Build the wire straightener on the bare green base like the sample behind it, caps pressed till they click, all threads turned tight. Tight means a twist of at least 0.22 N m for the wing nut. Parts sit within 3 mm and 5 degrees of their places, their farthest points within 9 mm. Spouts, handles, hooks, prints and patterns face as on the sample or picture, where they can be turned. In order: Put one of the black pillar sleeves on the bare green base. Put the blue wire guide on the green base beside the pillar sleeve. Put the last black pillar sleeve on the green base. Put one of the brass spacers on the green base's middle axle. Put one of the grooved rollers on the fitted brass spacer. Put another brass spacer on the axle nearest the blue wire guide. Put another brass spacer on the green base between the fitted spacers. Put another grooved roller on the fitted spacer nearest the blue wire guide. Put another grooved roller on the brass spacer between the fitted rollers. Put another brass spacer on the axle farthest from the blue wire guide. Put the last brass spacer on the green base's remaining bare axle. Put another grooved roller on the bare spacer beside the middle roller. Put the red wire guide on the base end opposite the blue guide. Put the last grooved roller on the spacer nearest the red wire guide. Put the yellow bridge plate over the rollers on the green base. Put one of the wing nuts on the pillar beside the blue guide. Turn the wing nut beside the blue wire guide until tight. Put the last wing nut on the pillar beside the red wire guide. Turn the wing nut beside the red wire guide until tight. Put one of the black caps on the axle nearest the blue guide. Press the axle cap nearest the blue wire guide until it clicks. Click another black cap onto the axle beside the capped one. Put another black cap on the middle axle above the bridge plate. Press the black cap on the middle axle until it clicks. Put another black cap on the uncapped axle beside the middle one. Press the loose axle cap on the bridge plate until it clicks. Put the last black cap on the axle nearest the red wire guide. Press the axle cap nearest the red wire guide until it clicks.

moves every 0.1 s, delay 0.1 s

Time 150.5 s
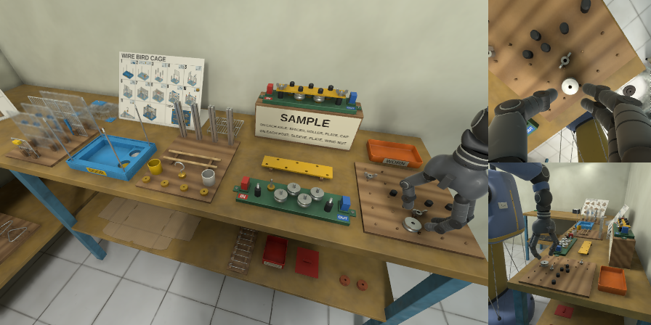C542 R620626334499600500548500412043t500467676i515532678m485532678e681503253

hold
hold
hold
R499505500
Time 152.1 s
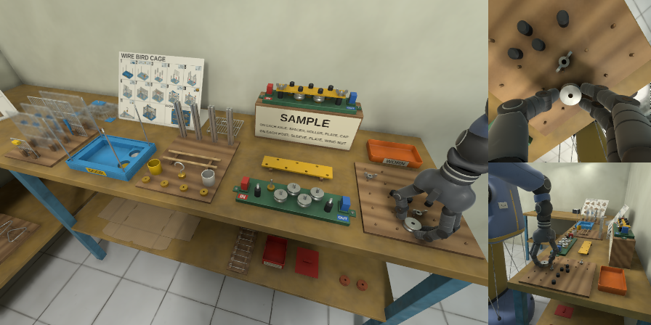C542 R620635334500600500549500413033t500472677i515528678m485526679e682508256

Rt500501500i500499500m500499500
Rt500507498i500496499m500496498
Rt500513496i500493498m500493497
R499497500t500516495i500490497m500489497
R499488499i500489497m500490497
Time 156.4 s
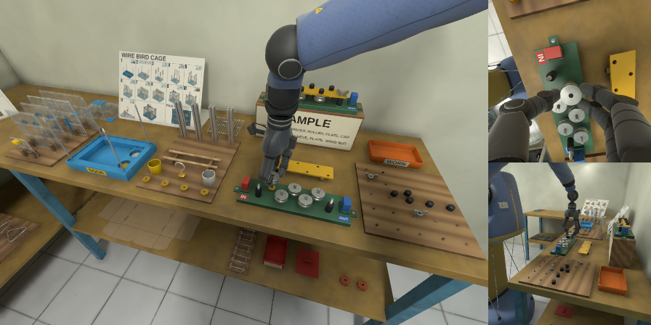C542 R527623368500600500552500586030t500473676i515527678m485525677e610484319

R499504499
R499504500
R498504500
R498505499
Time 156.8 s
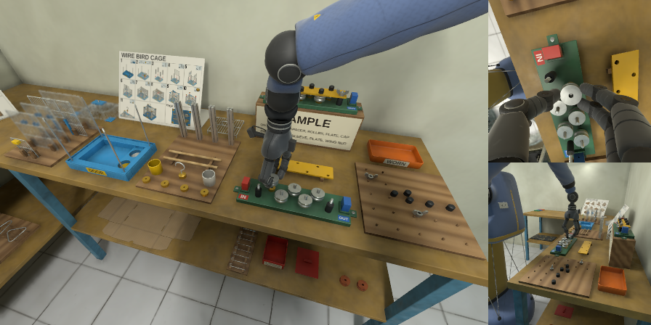C542 R527626368500600500552500586030t500473676i515527678m485525677e610485320

R499505499
R499504500
R498504500
R498504499
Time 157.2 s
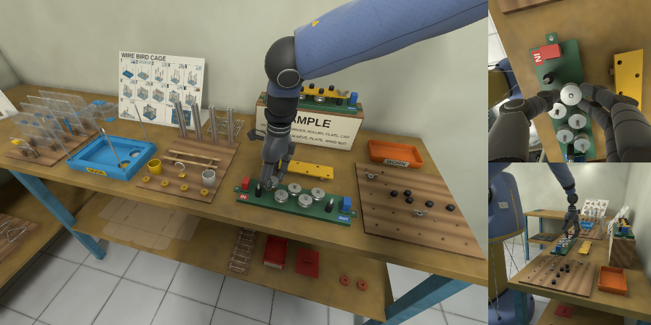C542 R527628368500600500552500586030t500473676i515527678m485525677e610487321

R498505500
R498505500
R498504500
R498504499
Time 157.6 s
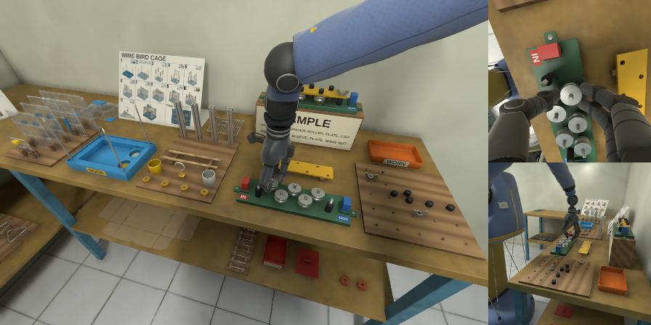C542 R527630368500600500552500586030t500473676i515527678m485525678e609489323

R498503499
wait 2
R499501500t500507498i500494498m500495499
Rt500499500i500499500m500499500
R498500500t500499500i500502500m500502500
R498498500t500498500i500503500m500503500
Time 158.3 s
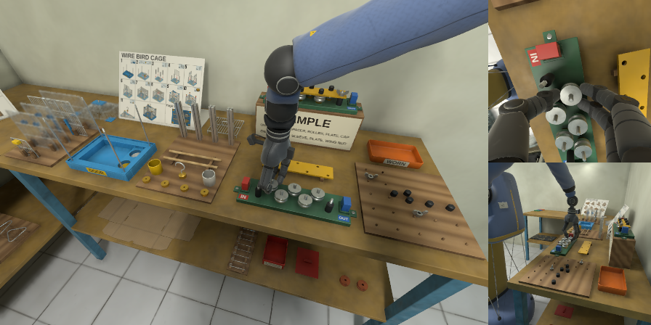C542 R527631368500600500552500586032t500472676i515527678m485525678e609489323

R499490500500503500500t500497500i500504500m500504500
R501481501500509500500t500497500m500503500
R503480503500521500500i500501500e508495493
R505484506500532500500t500498500i500501500m500502500e509502496
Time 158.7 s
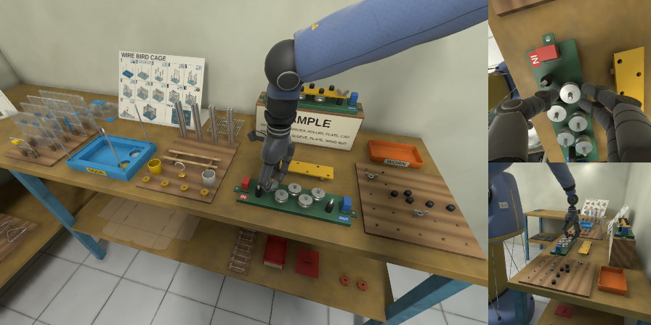C542 R528626368500600500560500580039t500469676i515531678m485529678e611487320

R507489509500536500500m500502500e510507499
R508492511500537500500e511509501
R509494512499538500500t500499500
R509494512500537500500m500501500
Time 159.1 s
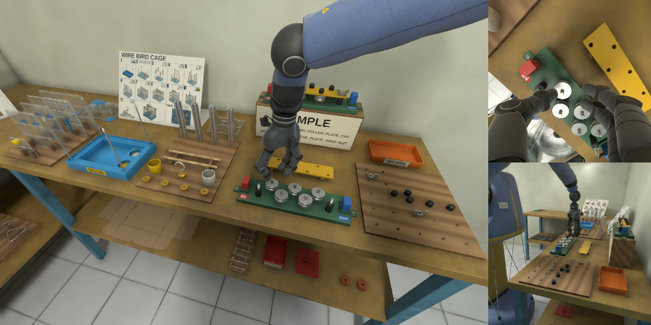C542 R531622373500600500592500538042t500467676i515532678m485531678e616490320

R509495512500537499500
R510497512500537499500
R509498513500537500500e508512502
R510498513500537500500
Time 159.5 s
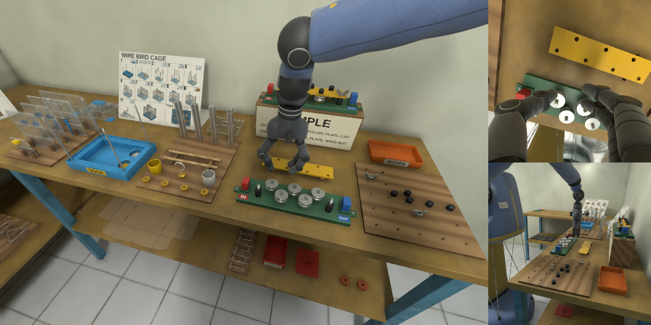C542 R536621378500600500599500484043t500467676i515532678m485532678e620495321

R509498512500537499500
R509499512500538499500
R509500513500538499500
R510500512500537500500
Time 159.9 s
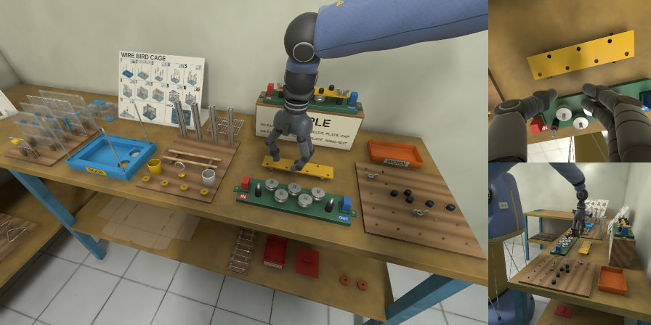C542 R540620383500600500575500434043t500467676i515532678m485532678e623500322

R510500512500537500500e507512502
R510500512500537499500e504508502
R509502512500537499500e497498501
R509503512500537499500e498499501
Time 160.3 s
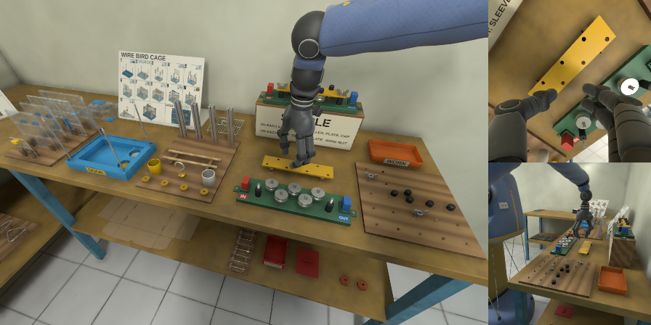C542 R545621389500600499530500404043t500467676i515532678m485532678e625502322

R508504512501537500500e503509503
R508507510500535500500e506517505
R505512506500524500500
R501514502500511500500
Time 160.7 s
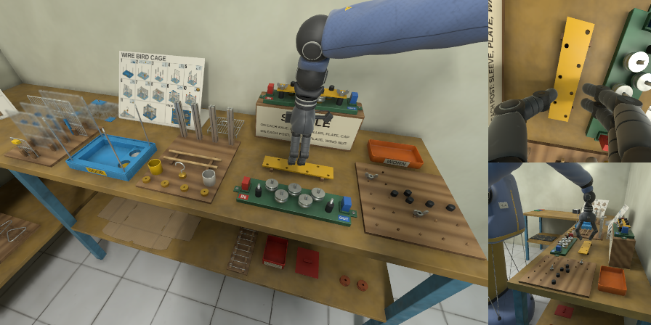C542 R549625394499600500476499403043t500467676i515532678m485532678e626507324

R499510500501503499500
hold
R498498499
R498498499500500500500
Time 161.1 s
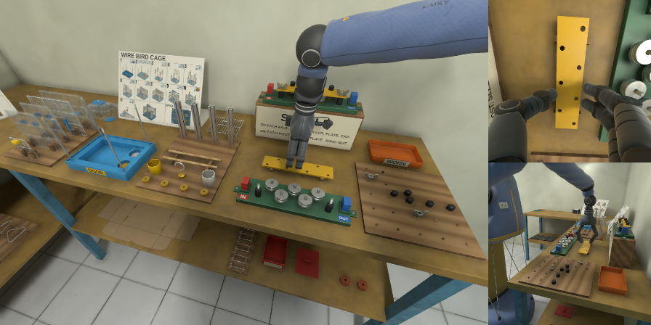C542 R549628394500600500473500404043t500467676i515532678m485532678e626509324

R499499499
R499501500
R499503500
R499504500
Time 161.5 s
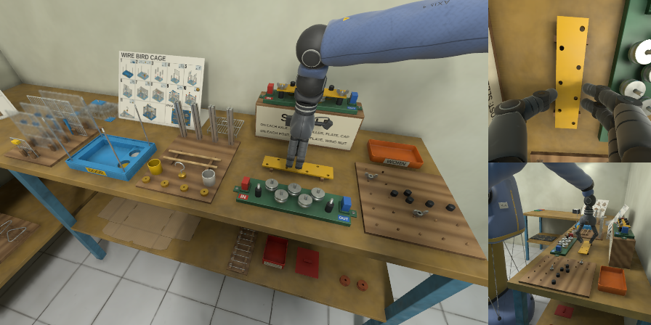C542 R549628394500600500473500404043t500467676i515532678m485532678e626509325

R499505500
R499505500
R499505499
R499504499
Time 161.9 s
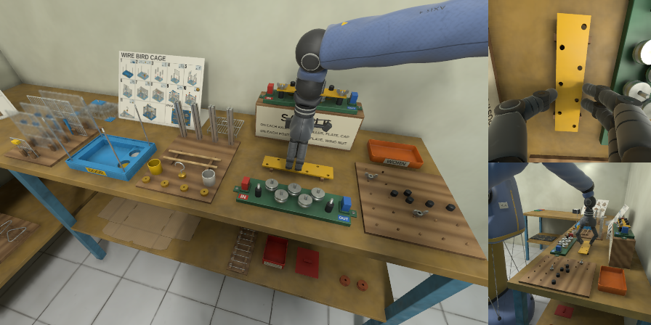C542 R550631394500600500473500404043t500467676i515532678m485532678e626511325

R499504499
R499505500
R499505499
R499504499
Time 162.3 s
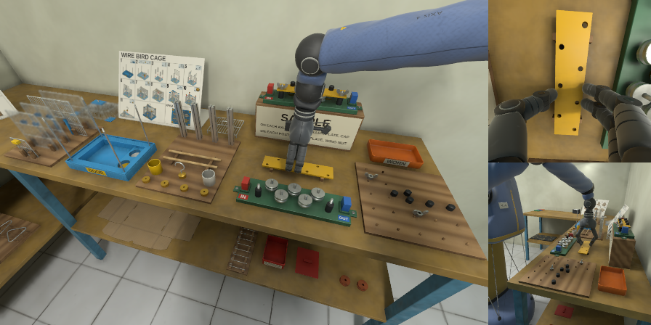C542 R550633394500600500473500404043t500467676i515532678m485532678e627513326

R499503499
R499498499
Ri500501501
R499499500
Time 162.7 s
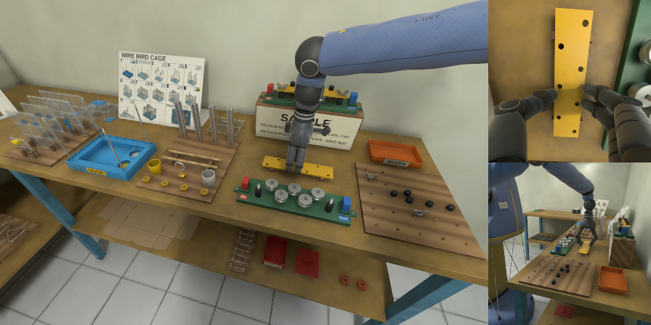C542 R550634394500600500473500404043t500466676i515532678m485532678e627513326

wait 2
Ri500499500
Rt500504500m500496500
hold
R499500499t500504500m500496500
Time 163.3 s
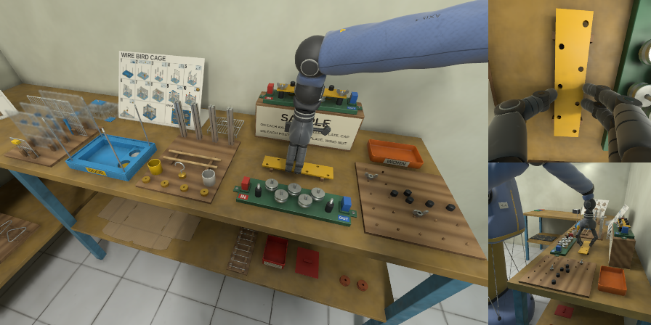C542 R550634394500600500473500404042t500468676i515532678m485531678e627513326

Rt500505500m500495500
hold
Rt500505500m500495500
Rt500505500m500495500
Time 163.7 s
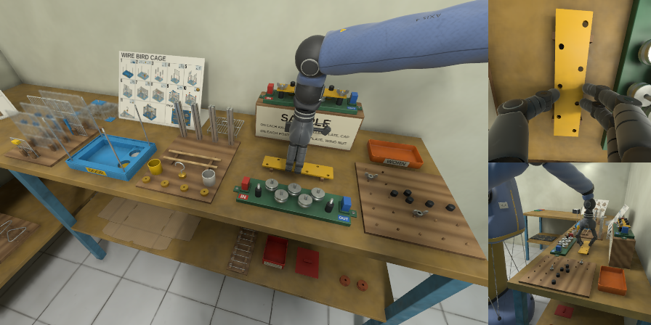C542 R550633394500600500473500404035t500473676i515532678m485529678e627513326

R499500500500501500500m500494500
Rt500499500
Rt500503499i500497499m500496499
Rt500511496i500491498m500491497
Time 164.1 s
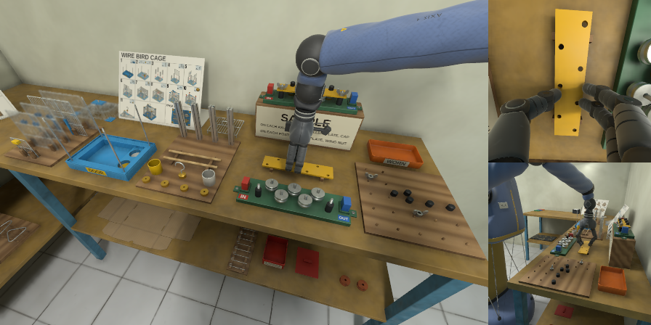C542 R550633394500600500472500404034t500473677i515531678m485528679e627513326

Rt500518493i500486496m500486495
R499500499t500521492i500487496m500483494
hold
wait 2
R499488499
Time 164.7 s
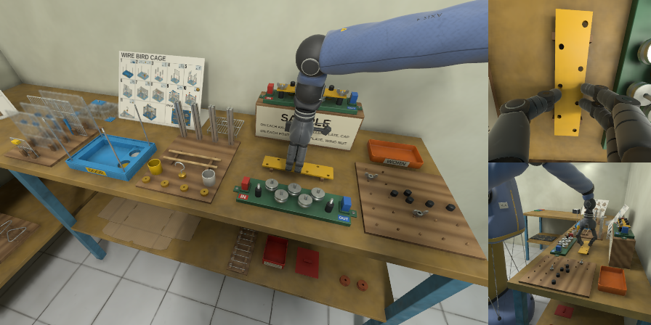C542 R550633394500600500472500404032t500474677i515529677m485528678e627513326

R498476498
R497462494
R495455486
R491456472e505474484
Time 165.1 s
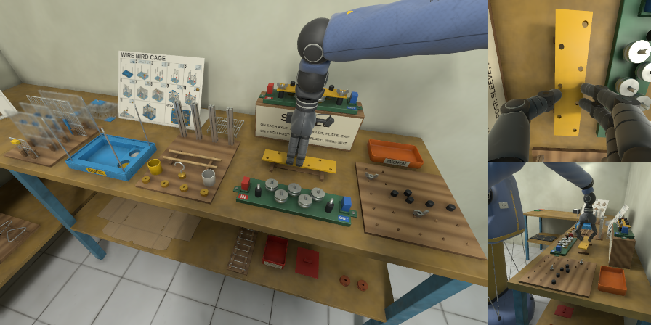C542 R549620391500600500472500404032t500474677i515529677m485528678e628505321

R486465457e506473482
R484480446e503469480
R483493443e503477484
R484504448e506494492
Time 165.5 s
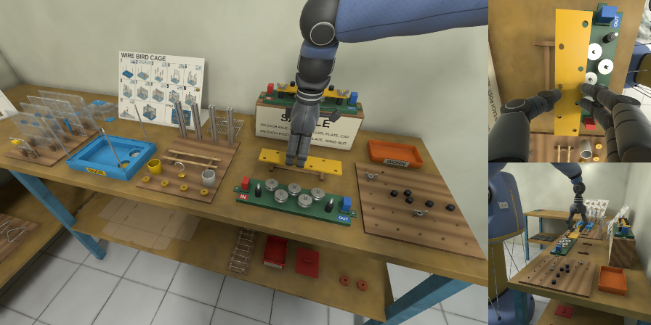C542 R543611371500600501472501404032t500474677i515529677m485528678e630493314

R487511459e506505499
R492516476
R496517491
R498512497
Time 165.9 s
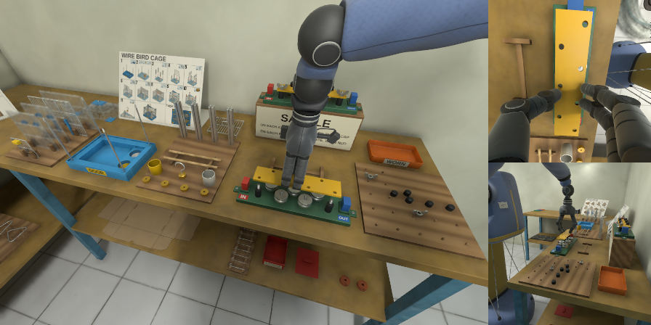C542 R540617360500600501472501404032t500474677i515529677m485528678e632496314

R498505499499499500500
hold
hold
R499499499
hold
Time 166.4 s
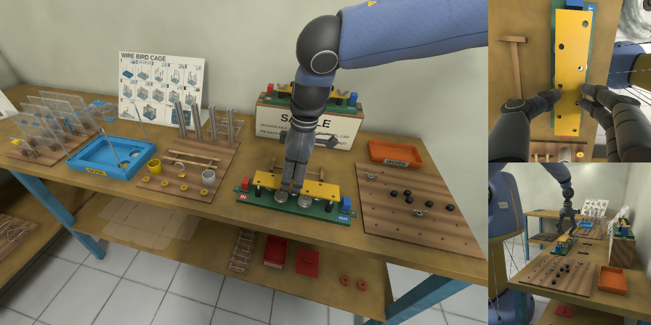C542 R539619360500600500473500404032t500474677i515529677m485528678e632497315

hold
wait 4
R499499500
R499501500
R499502500
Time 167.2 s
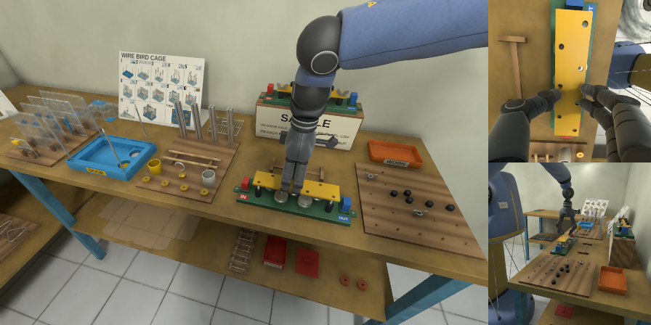C542 R540619360500600500473500404032t500474677i515529677m485528678e632497315

R499503500
R499504500
R499504499
R499504499
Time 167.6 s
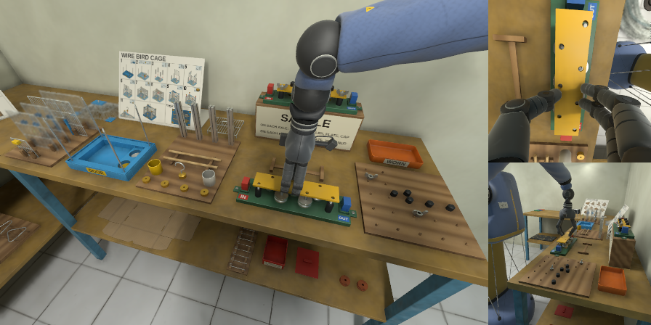C542 R540621360500600500473500404032t500474677i515529677m485528678e632499316

R499504499
R499504499
R498504499
R498504499
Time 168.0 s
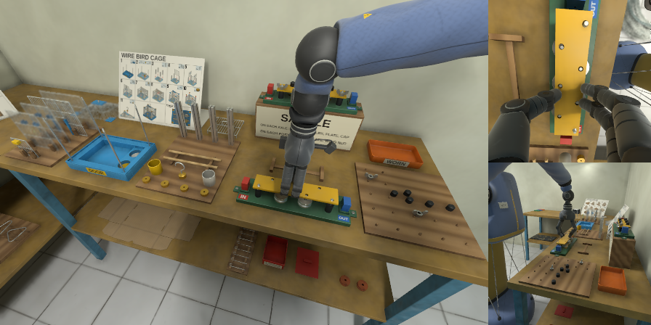C542 R540624360500600500473500404032t500474677i515529677m485528678e632500317

R499504500
R499504500
R499504499
R499503499
